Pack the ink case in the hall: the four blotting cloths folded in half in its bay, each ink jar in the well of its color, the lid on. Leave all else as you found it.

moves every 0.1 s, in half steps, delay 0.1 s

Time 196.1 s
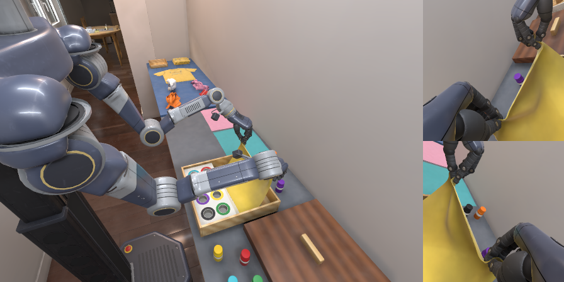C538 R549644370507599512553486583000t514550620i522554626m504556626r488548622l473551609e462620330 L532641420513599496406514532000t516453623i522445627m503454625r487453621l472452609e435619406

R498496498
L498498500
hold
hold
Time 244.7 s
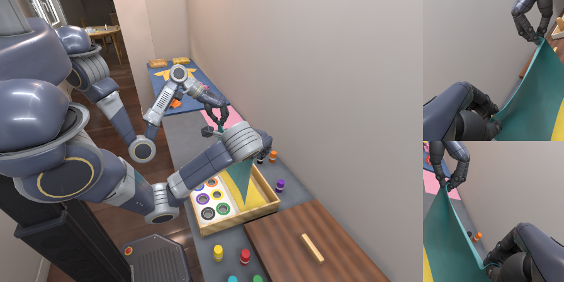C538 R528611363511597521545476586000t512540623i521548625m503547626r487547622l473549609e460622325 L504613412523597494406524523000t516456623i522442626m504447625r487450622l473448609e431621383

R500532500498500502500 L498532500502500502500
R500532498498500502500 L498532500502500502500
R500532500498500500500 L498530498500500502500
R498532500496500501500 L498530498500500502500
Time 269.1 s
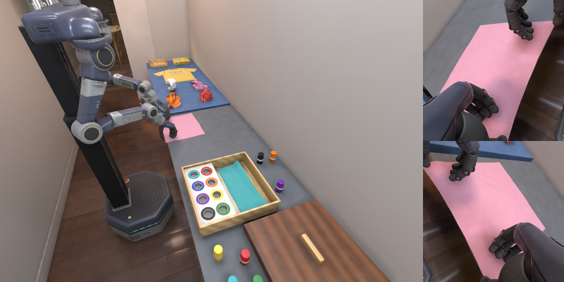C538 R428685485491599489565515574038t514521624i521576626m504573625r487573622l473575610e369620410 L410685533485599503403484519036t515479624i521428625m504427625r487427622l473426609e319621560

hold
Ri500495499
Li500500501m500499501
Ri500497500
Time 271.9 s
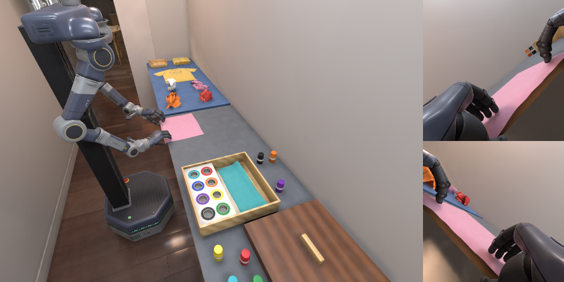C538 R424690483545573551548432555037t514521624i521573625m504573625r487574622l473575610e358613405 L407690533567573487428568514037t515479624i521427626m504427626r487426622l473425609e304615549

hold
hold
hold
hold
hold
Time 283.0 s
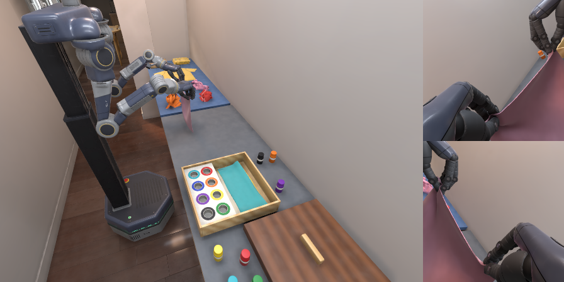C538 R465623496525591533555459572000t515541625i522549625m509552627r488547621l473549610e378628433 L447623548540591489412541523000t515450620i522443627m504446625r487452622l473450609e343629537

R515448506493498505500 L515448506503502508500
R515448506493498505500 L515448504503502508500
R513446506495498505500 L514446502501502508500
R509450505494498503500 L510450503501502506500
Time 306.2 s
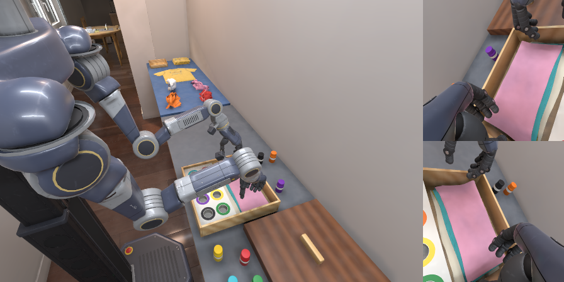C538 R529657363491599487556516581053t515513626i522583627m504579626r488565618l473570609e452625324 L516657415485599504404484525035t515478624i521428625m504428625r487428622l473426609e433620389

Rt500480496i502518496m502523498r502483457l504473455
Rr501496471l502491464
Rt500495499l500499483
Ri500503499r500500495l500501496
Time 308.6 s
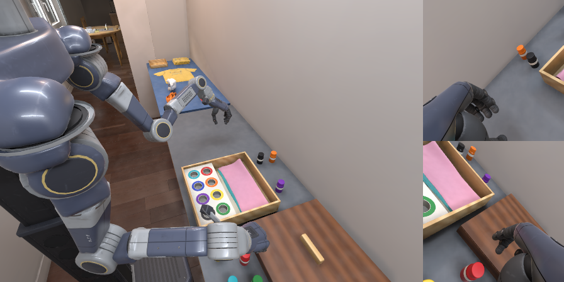C538 R523660314500600499580500560063t515513624i523602626m506581625r490540566l479539560e430629299 L509646465500600500401500489035t515478624i521428625m504428625r487428622l473426609e443615403

Ri500492499 L500498498
Ri500494499m500503501r500500501l500500501
Ri500490499
Rt501500500i500494500
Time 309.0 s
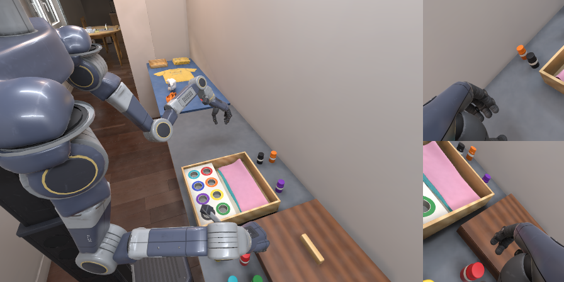C538 R523660314500600499580500560056t515514624i523590626m506580625r490540566l478539559e430629299 L509645465500600500401500489035t515478624i521428625m504428625r487428622l473426609e443615404

R500500500t501515498i500496500m500494499r500501499l500500499
Rt500499500i501496500m500501500r500501500l501500500
Rt500505500i500494500m500498500l500500499
Rt499492501i500496500m500504501r500500501l500500501
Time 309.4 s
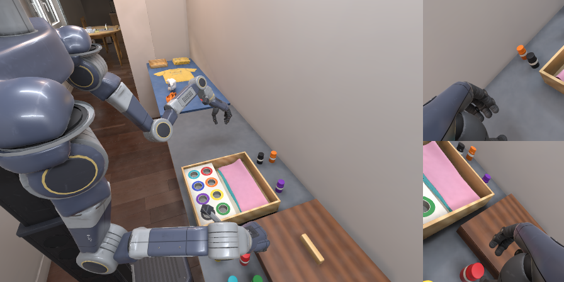C538 R523660314500600499580500560047t515518624i524582625m506578625r490541566l479539559e430629299 L509645465500600500401500489035t515478624i521428625m504428625r487428622l473426609e443615404

Rt500496500m500501500
R498506498
R497514496t500499500i500499500m500499500
R499526496t500501500i500498500
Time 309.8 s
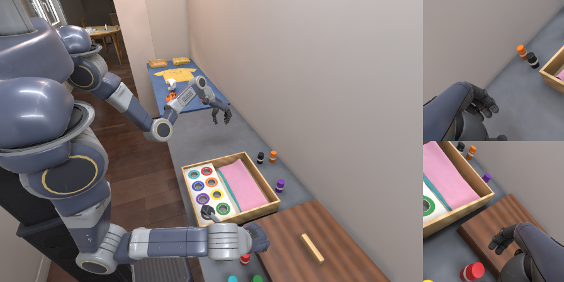C538 R523662314500600499580500560050t515514624i523580625m506579625r490541566l478539560e430629299 L509645465500600500401500489035t515478624i521428625m504428625r487428622l473426609e443615404

R502536498i500499500
R500542498t500503500i500499500m500499500l501500499
R498544498t500509499i500496499m500496499r500500498l501500498
R498538498t500503500i500498500m500498500r500500499l500500499
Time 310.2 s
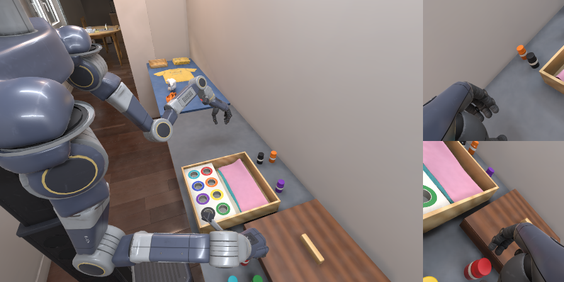C538 R524671313500600499580501559044t515518624i523578625m506577625r490541566l479539559e428629298 L509645465500600500401500489035t515478624i521428625m504428625r487428622l473426609e443615404

R498528500t501509499i500495500m500495499r500500498l500500499
R498516500t500497501i500500501m500500501r500500501l500500501
hold
Ri500502500
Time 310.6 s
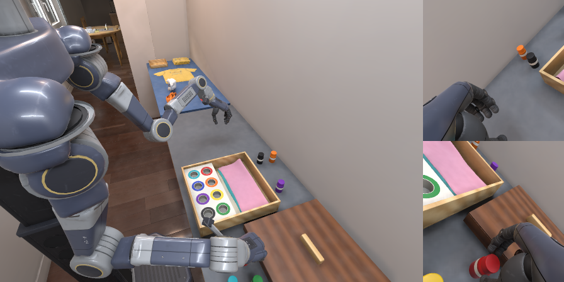C538 R524675313500600499580500560039t515521624i523575626m506575625r490540565l479539559e428629297 L509645465500600500401500489035t515478624i521428625m504428625r487428622l473426609e443615404

Rm500501500
Rt500502500i500498500m500498500
Rt500507500i500495500m500494500
Ri500495500
Rt500506500i500494500m500494500
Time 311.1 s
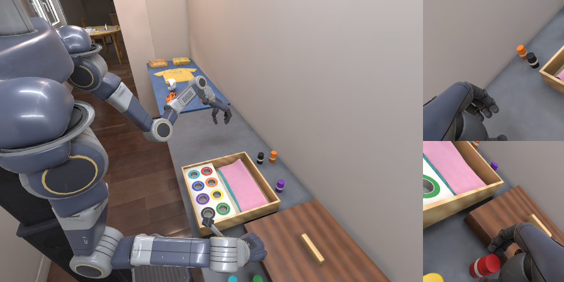C538 R524675313500600499580500560033t515523625i523572626m506571626r490540566l479539560e428629297 L509645465500600500401500489035t515478624i521428625m504428625r487428622l473426609e443615404

Rt500506500i500495500m500494500
Rt500505500i500495500m500494500
Rt500506500i500494500m500494500
Rt500500499i500497500m500499499
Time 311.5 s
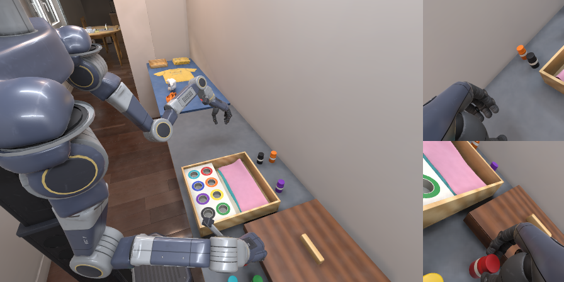C538 R524675313500600499580500560024t515527625i524567626m506566626r490540566l479539560e428629297 L509645465500600500401500489035t515478624i521428625m504428625r487428622l473426609e443615404

Rt500506498i500498499m500497498r500500499
Rt501512496i499497498m500495497r500500497l500500498
Rt501516496i499495498m500493498l501500497
Rr500500497
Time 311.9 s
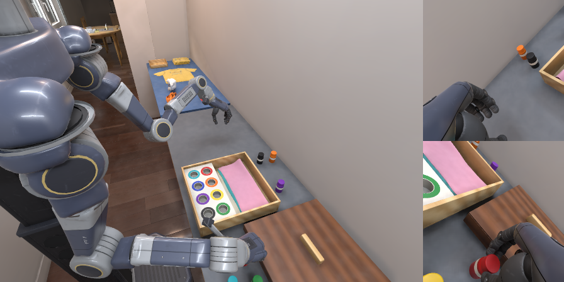C538 R524675313500600499580500560022t515528624i523566625m506565625r490540564l478539558e428629297 L509645465500600500401500489035t515478624i521428625m504428625r487428622l473426609e443615404

Rt501513497i499494499r500500497l501501497
Rr500500497
Rr500500497l500500498
Rr500500497l500500498
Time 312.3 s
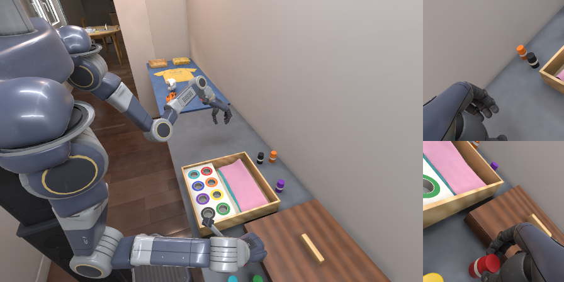C538 R524675313500600499580500560022t515529624i523566625m507566626r490540560l479540555e428629297 L509645465500600500401500489035t515478624i521428625m504428625r487428622l473426609e443615404

R498488500
R498472500r500501497l500501498 L496498503500502500500
R498450502502498500500 L495498507
R497432505502494500500 L493498509500504500500
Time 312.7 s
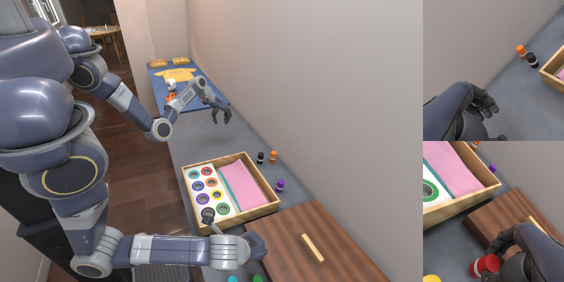C538 R524669313500600500580500560022t516529624i523566625m507565626r490541557l478541552e428629298 L509645466500600500401500490035t515478624i521428625m504428625r487428622l473426609e444615404

R491428520500490500500r499501499l500501499 L494500511
R483436539500488500500 L494500511500504500500
R478448556500484500500 L494498511500504500500
R473460565500482500500r500502499 L492498511500504500500
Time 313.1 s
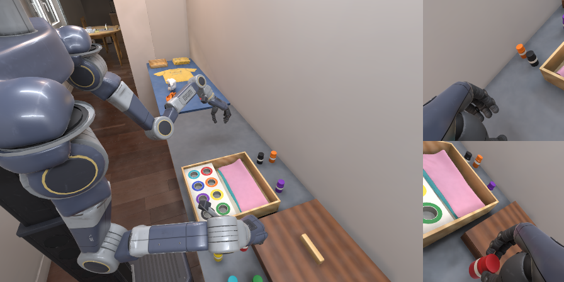C538 R521655321501600500574500567022t516529624i523566625m507565626r490542556l478542551e431629299 L508645468500600500400500493035t515478624i521428625m504428625r487428622l473426609e444614406

R472474569500482502500 L492498511
R470488571500480502500 L494498511500504498500
R470496575500480500500 L494498511
R470498575500480500500 L494500511500504500500
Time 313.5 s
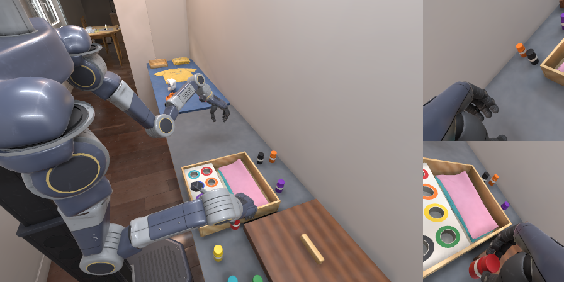C538 R515652337500600500564500577022t516529624i523566625m507565626r490543556l478542551e431629298 L507645471500600500400500495035t515478624i521428625m504428625r487428622l473426609e445613409

R470498573500480500500 L494500511
R468498575502480500500 L494498511500502500500
R468500575502482500500 L495498509500504500500
R470500573500482500500 L495498507
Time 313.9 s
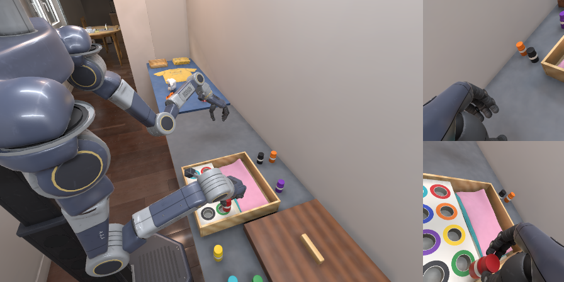C538 R509652352500600500553500585022t516529624i523566625m507565626r490543556l478542551e433629299 L506645473500600500400500498035t515478624i521428625m504428625r487428622l473426609e445613410

R470498573500480500500 L493498509500502500500
R470498573502482500500 L495498509
R470498573502482500500 L495498507502502500500
R470498573500482500500 L493498507502504500500
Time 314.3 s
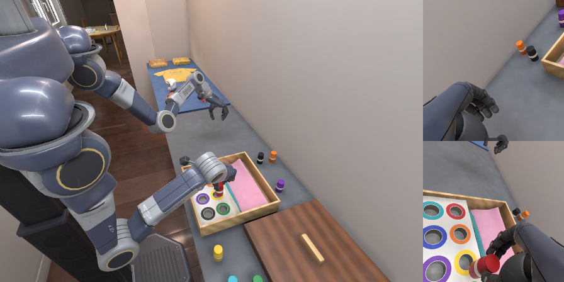C538 R502652370500600500539500592022t516529624i523566625m507565626r490543556l478542551e437629303 L505645475500600500400500500035t515478624i521428625m504428625r487428622l473426609e446612413

R470498573500482500500 L493498509500504500500
R470498573502482500500e514496540 L495498509
R470500573502482500500 L495500509500504500500
R470504573500482500500 L493500509500504500500
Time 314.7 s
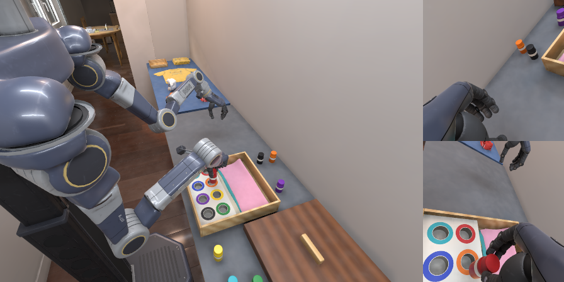C538 R497652385500600500527500596022t516529624i523566625m507565626r490543556l478542551e440629309 L504645478500600500400500502035t515478624i521428625m504428625r487428622l473426609e446611414

R474514570500484500500 L493498507500504500500
R473524568502484500500 L495496507500504500500
R478528556502486500500 L497496507500504500500
R484522541502490500500 L497498505
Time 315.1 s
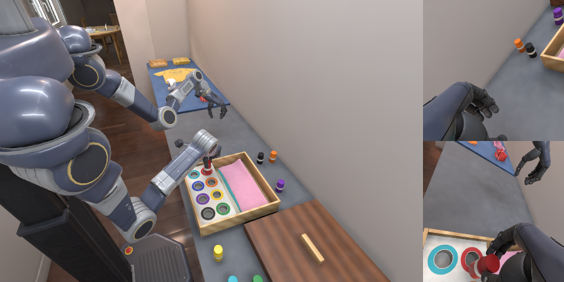C538 R492656400500600499515501599022t516529624i523566625m507565626r490543556l478542551e443628317 L503645480500600500400500505035t515478624i521428625m504428625r487428622l473426609e446610417

R489512524 L498498500500502500500
R495504507t500513496i500494498m499493497 L498498498
hold
hold
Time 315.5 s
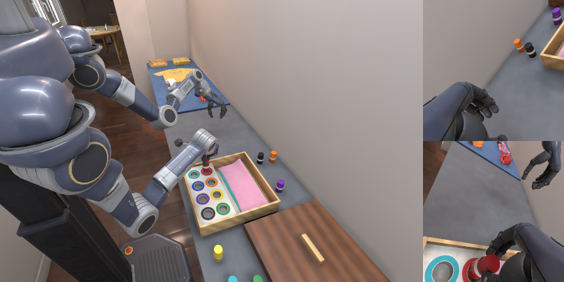C538 R490659405500600500512500599022t515529624i524566625m506565626r490543556l478542551e444627320 L503645481500600500400500506035t515478624i521428625m504428625r487428622l473426609e447610418

hold
R500498498
hold
R501498496 L499498496
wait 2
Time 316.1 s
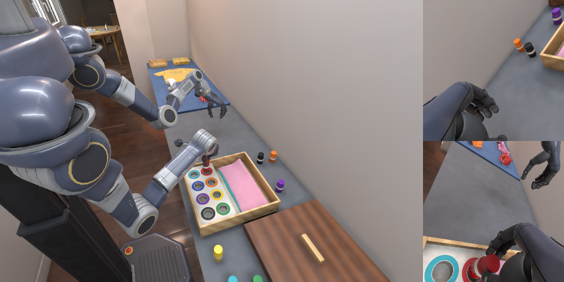C538 R490659405500600500512500599022t515529624i524566625m506565625r490543556l478542551e444627320 L503646480500600500400500506035t515478624i521428625m504428625r487428622l473426609e447610418

hold
R499500496
R499504496
R499506496
R499506496
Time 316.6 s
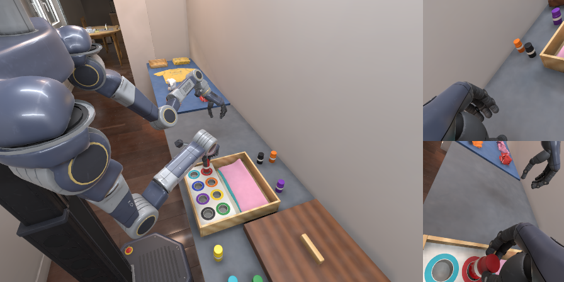C538 R490660405500600500512500599022t515529624i524566625m506565625r490543556l478542551e444627320 L503646480500600500400500506035t515478624i521428625m504428625r487428622l473426609e447610418

R500506498
R498508498
R498510498
R498510498
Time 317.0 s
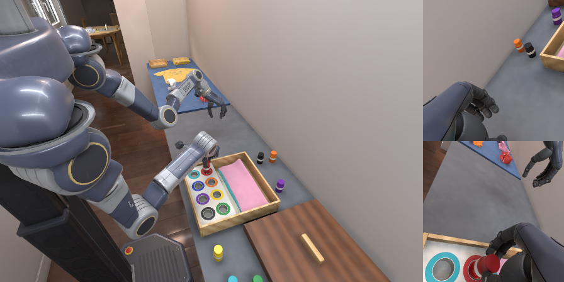C538 R490662404500600500512500599022t515529624i524566625m506565625r490543556l478542551e444627319 L503646480500600500400500506035t515478624i521428625m504428625r487428622l473426609e447610418

hold
R499500496
hold
hold
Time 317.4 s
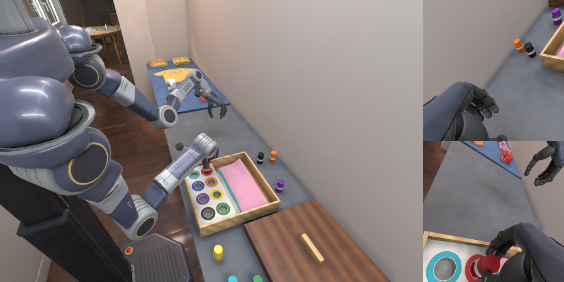C538 R490663404500600500512500599022t515529624i524566625m506565625r490543556l478542551e444627319 L503646480500600500400500506035t515478624i521428625m504428625r487428622l473426609e447610418

R500506498
R500512498
R498512498
R498510498
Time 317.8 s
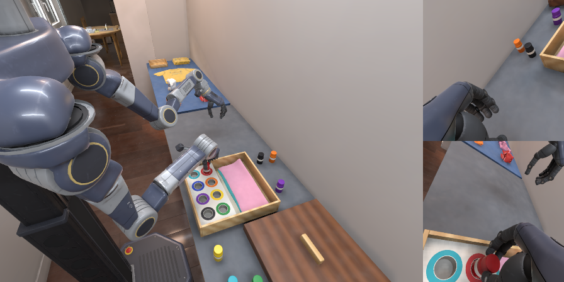C538 R491665404500600500512500599022t515529624i524566625m506565625r490543556l478542551e443627318 L503646480500600500400500506035t515478624i521428625m504428625r487428622l473426609e447610418

R498508498
R500506498
hold
hold
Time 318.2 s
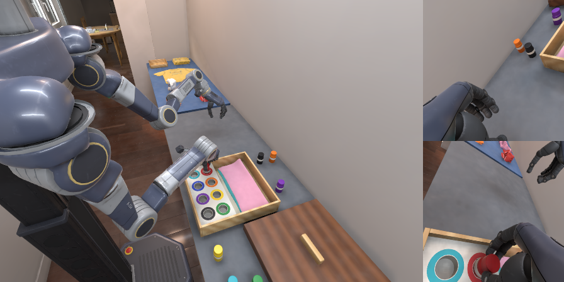C538 R490666405500600500512500599021t515529624i524566625m506565625r490543556l478542551e443628318 L503645480500600500400500506035t515478624i521428625m504428625r487428622l473426609e447610418

hold
Rt500506499i499497499m500497499
Rt500500501i500500501m500499500
Rt500499500i500502500m500502500
